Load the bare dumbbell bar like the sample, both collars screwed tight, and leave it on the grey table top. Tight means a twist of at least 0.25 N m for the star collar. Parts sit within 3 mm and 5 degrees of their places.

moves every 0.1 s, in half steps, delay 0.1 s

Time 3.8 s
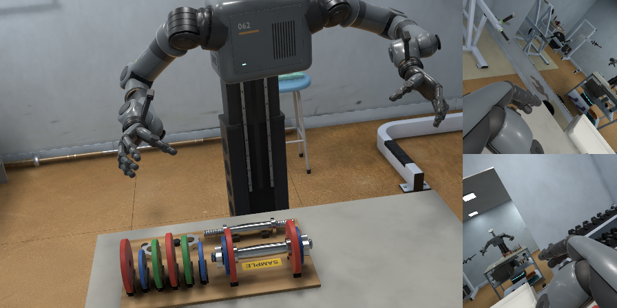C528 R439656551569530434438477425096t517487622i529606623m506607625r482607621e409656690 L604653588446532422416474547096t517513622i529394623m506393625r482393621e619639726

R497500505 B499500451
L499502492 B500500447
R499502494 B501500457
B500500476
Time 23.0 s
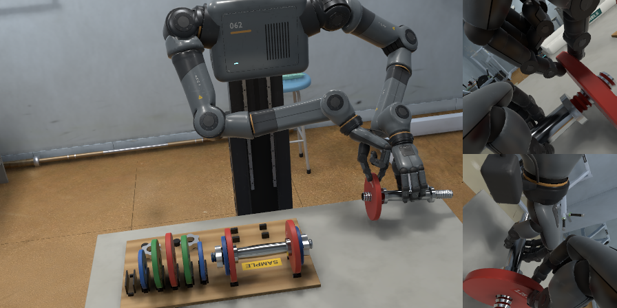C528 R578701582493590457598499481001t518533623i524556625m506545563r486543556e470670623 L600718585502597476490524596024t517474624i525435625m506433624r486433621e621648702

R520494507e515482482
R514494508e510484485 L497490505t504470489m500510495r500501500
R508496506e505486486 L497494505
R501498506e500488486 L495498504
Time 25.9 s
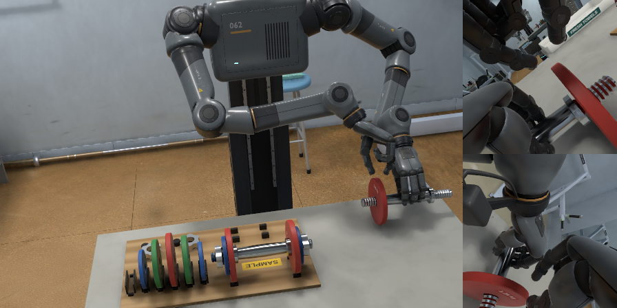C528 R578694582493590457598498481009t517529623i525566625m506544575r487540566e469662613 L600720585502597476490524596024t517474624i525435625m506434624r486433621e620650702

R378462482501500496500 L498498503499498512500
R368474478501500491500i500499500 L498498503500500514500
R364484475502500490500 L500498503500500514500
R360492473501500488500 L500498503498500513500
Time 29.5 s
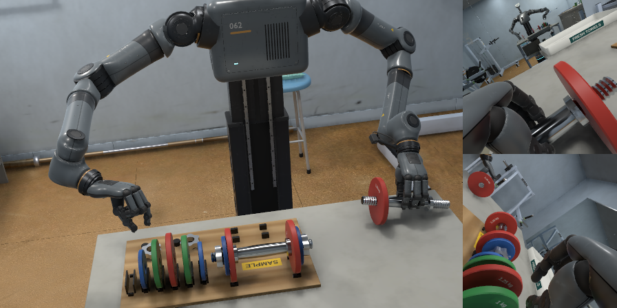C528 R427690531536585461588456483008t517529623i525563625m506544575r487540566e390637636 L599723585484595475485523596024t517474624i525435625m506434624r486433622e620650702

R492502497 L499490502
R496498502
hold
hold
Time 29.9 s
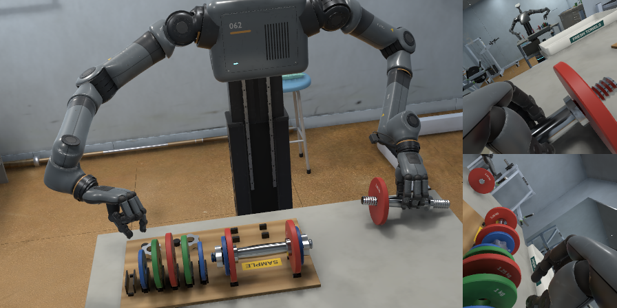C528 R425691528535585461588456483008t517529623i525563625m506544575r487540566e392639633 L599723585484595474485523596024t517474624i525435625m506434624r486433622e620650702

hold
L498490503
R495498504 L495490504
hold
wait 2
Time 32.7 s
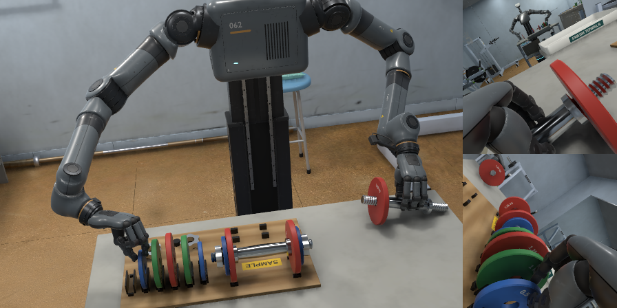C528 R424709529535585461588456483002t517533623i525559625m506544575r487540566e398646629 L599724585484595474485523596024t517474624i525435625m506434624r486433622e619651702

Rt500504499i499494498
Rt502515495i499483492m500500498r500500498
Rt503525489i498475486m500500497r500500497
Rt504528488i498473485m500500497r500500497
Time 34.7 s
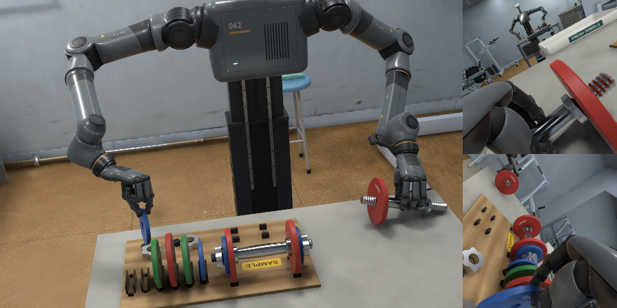C528 R428695557519589458593470480000t513536623i524553624m506545564r486543557e381620658 L599724585484595474485523596024t518474624i525435625m506434624r486434622e619651702

R581498528499500509500 L502492501
R570498515500502507500t510528487
R564498510498502506500e506476463
R550500508498502506500e506486470 L494492501
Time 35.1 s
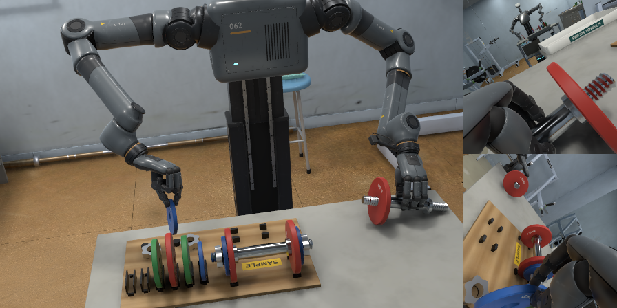C528 R445696564512590458595478479000t514535623i524553624m506545564r486543557e381608653 L599724585484595475485523596024t518474624i525435625m506434624r486434622e619651703

R540496509e502492477
R536492508e501512491 Le502496501
R533494509e497532508
R529498511499500502500
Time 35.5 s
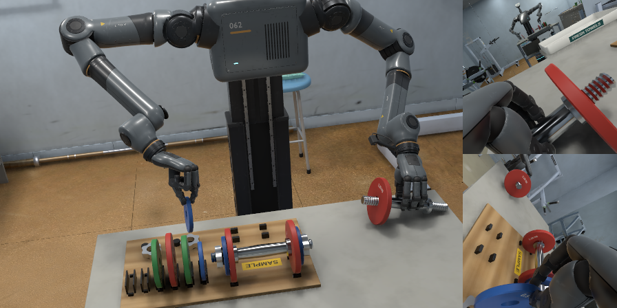C528 R455696565509590457596480479000t515535623i524553624m506545564r486543557e382607648 L599724585484595474485523596024t518474624i525435625m506434624r486434622e619651702

R525496506498500503500
R527496504
R527496504498500503500
R527496504
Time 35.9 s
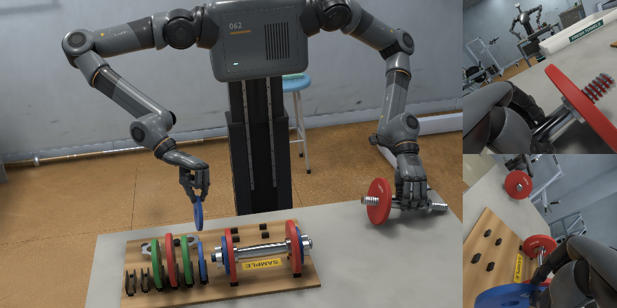C528 R461696567508590457596482478000t515535623i524553624m506545564r486543557e381618652 L599724585484595474485523596024t518474624i525435625m506434624r486434622e619651702

R549498510499502504500
R592498516499502509500t510529487
R624496519496502512500
R635492520496502512500 L500492503
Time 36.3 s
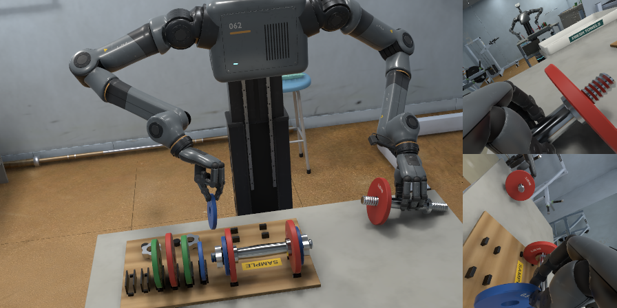C528 R473697568503590457596486478000t515535623i524553624m506545564r486543557e385636653 L599724585484595475485523596024t518474624i525435625m506434624r486434622e619651702

R635494520496502512500
R634496521496502512500
R634498521496502512500
R632496522498502510500
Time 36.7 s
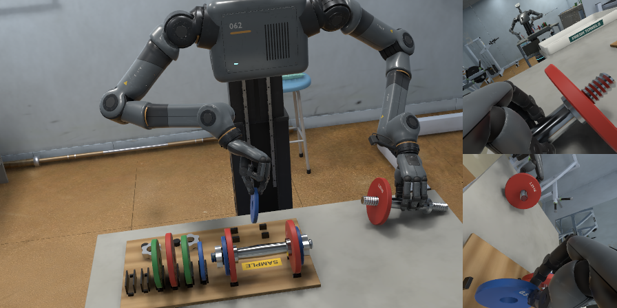C528 R505697573492589455597496476000t517535623i524554624m506545564r486543557e411667641 L599724585484595474485523596024t518474624i525435625m506434624r486434622e619651702

R632496522498502510500
R632498522499502512500 Lt503470489m500508497r499504499
R624500521498502510500
R614504519497502508500
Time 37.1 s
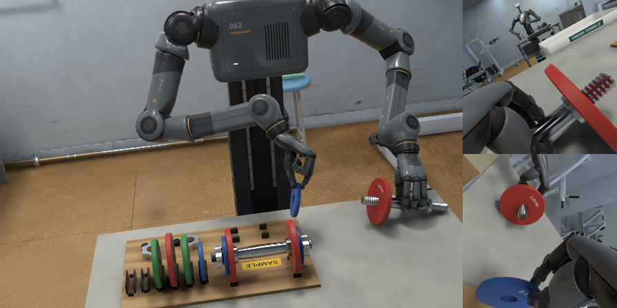C528 R530698576484588454596503474000t518534623i524554624m506545564r486543557e432674632 L599724585484595474485523596024t518474624i525435625m506434624r486434622e619651702

R599510516e593496475
R586512514500500500500e575490477 L496492502
R575514511
R566516510
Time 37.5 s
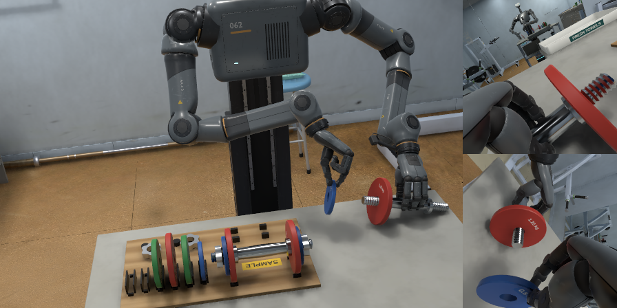C528 R552701579480586454596507472000t518534623i524554624m506545564r486543557e453674626 L599724585484595475485523596024t517474624i525435625m506434624r486434622e619651702

R555514509
R539508508t505530486i498475486
R521502505
hold
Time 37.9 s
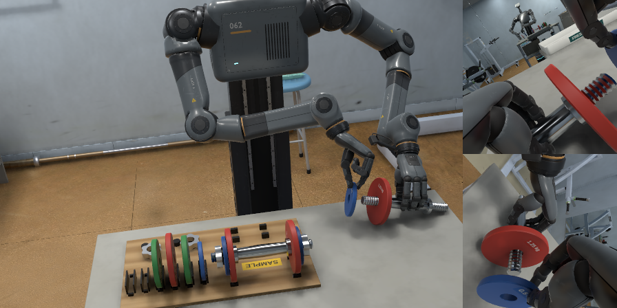C528 R565704580480586454596507472000t518534623i524554624m506545564r486543557e464673625 L599724585484595474485523596024t517474624i525435625m506434624r486434622e619651702

hold
hold
R503496502502492501500
R509496504502486504500
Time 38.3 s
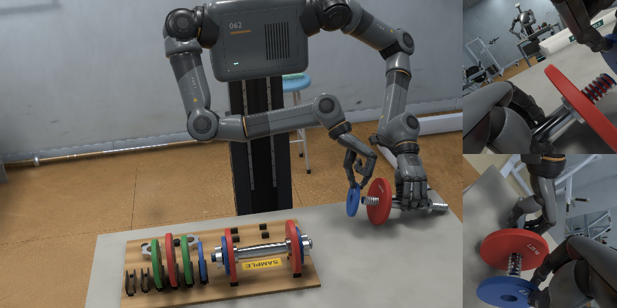C528 R566705580481587454596507472000t517535623i524554624m506545564r486543557e465673625 L599724585484595475485523596024t517474624i525435625m506434624r486434622e619651702

R515496503505484503500
R518498505505484503500
R518498505
R517500504500496500500
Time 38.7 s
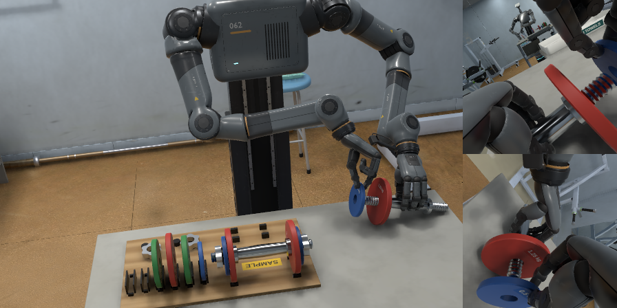C528 R569705580483588455598510483000t517535623i524554624m506545564r486543557e467671623 L599724585484595475485523596024t517474624i525435625m506434624r486434622e619651702

R514500505
R512500504500500497500
R509498504501500491500 Li499517494r499504499
R505498503502500487500 Li499517494r499504499
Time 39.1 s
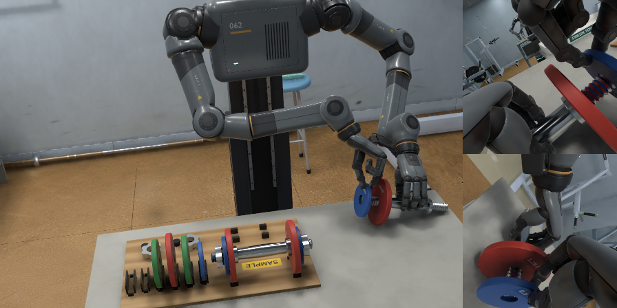C528 R573706581485588454598509485000t517535623i524554624m506545564r486543557e470670623 L599724585484595474485523596024t517474624i525435625m506434624r486434622e619651702

R500498503502500484500 Li499517494r499504499
R500496503501500481500 Li499517494r499504499
R503496502502500480500 Li499517494r499504499
R502498504501500481500 Li499517494r499504499
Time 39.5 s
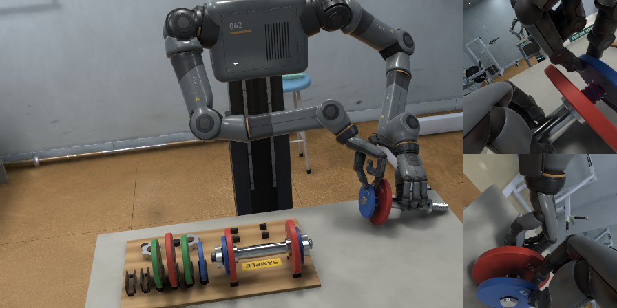C528 R575706581495589456599498485000t517535623i524554624m506545564r486543557e467672625 L599724585484595474485523596024t517474624i525435625m506434624r486434622e619651702

R500496503500500486500 Li499517494r499504499
R499496504501500488500 Li499517494r499504499
Li499517494r499505499
Li499517494r499505499
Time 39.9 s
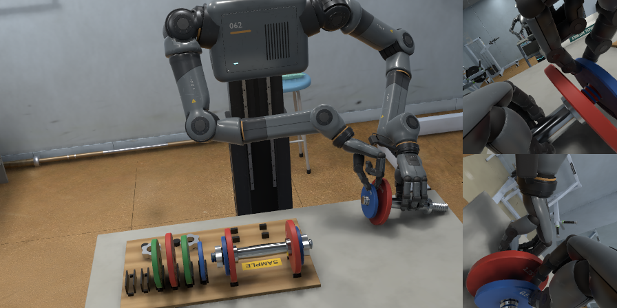C528 R576707581505590457598487485000t516535623i524554624m506545564r486543557e464674627 L599724585484595474485523596024t517474624i525435625m506434624r486434622e619651702

R499494502 Li499517494r499505499
Li499517494r499505498
Li499517494r499505498
Li499517494r499505499
Li499517494r499504499
R499494504 Li499517494r499504499
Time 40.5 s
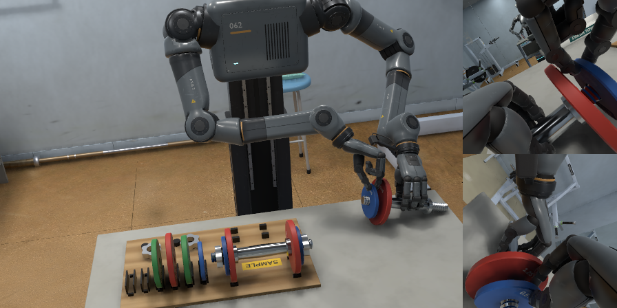C528 R576707581505590456598487485000t516535623i524554624m506545564r486543557e464674627 L599724585484595475485523596024t517474624i525435625m506434624r486434622e619651702

Li499517494r499505499
Li499517494r499504499
Li499517494r499505499
Li499517494r499505498
R496496502t504516495i499487495 Li499517494r499505498
Rt500499500i500499500 Li499517494r499505499
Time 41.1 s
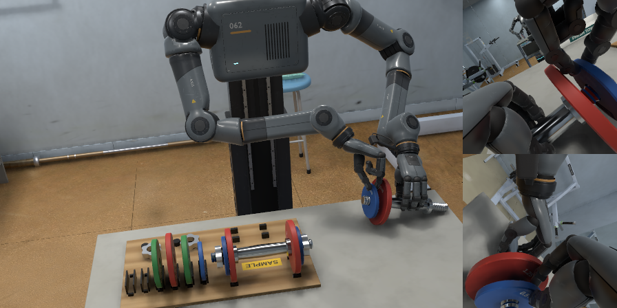C528 R576707581506590456598487485000t516535623i524554624m506545564r486543557e464674627 L599724585484595475485523596024t517474624i525435625m506434624r486434622e619651702

Ri500501500 Li499517494r499504499
Rt500499499i500501499 Li499517494r499504499
Rt500499499i500501499 Lr499505498
Rt500498500i500502500 Lr499505498
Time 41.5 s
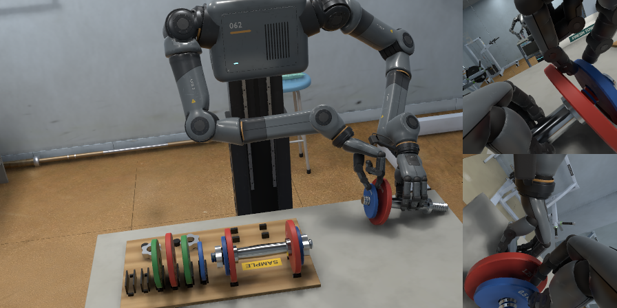C528 R576706581506590456598486485001t516533623i524556625m506545564r486543557e464674627 L599724585484595474485523596024t517474624i525435625m506434624r486434622e619651702

Rt501495501i501506500m500499504r500499504 Lr499504499
Rt501497501i501507500m500499507r500499505 Lr499503499
Ri501507500m500499507r500499505 Lr499504499
Ri500506501m500500506r500499505 Lr499504499
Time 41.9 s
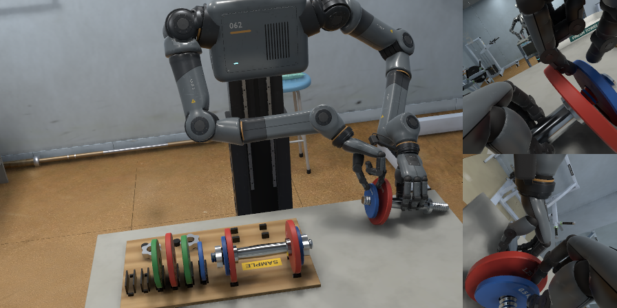C528 R576707581506590456598487485007t517529623i525561624m506544569r487542561e463674627 L599724585484595474485523596024t517474624i525435625m506434624r486434622e619651702

Ri500506501m500500504r500499504 Lr499504499
R499496502r500499504 Lr499504499
R499492502m500500502 Lr499504499
R502486501 Lr499504499
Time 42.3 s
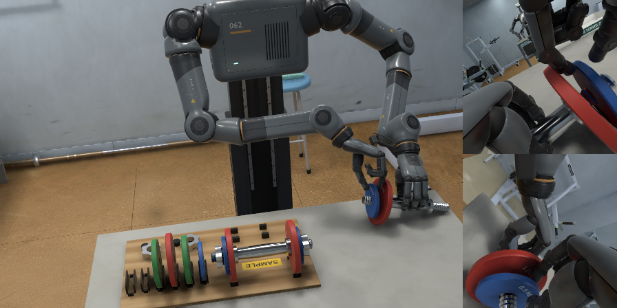C528 R576706581506590456598487485008t517529624i525563624m506543574r487541566e463674627 L600725585484595475484523596024t517474624i525435625m506434624r486434622e619651702

R502480501i500504501 Lr499504499
R500470503 Lr499504499
R487462501i500501501 Lr499504498
R467458499i500497500 Lr499504498
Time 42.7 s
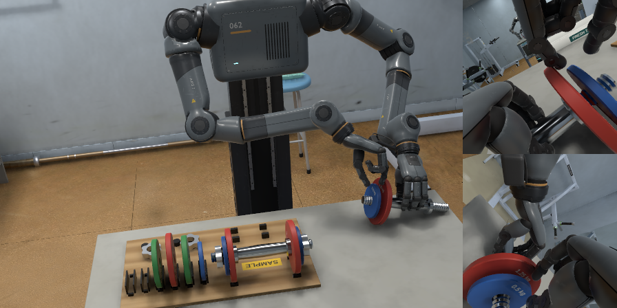C528 R576702581506590456598487485010t517529624i525567625m506543575r487541567e464673626 L599725585484595474485523596024t517474624i525435625m506434624r486433622e619651702

R435462496500502500500e442494481 Lr499504499
R404466494503504500500i500497499e414494486 Lr499503499
R383474489506512499500 L496490502500500500500r499503499
R373484489511522495500 Lr499504499
